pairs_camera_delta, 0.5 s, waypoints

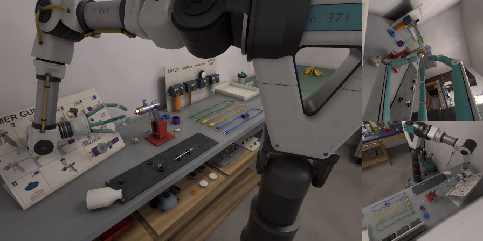R -230 -22 789, 77 -25 58, 55 -21 -81, 33, tips 0 -23 200, 20 11 200, -20 12 199. Base. Camera 530, -2 -89 -46

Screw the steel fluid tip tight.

position x=+36 y=-12 z=+33 rotation rx=-10.4 ry=+2.5 rz=-13.9 grip=-1 thumb thumb_x=+0 thumb_y=+0 thumb_z=+0 index index_x=+0 index_y=+0 index_z=+0 middle middle_x=+0 middle_y=+0 middle_z=+0 | base forward=+0 left=+0 turn_left=+0.0
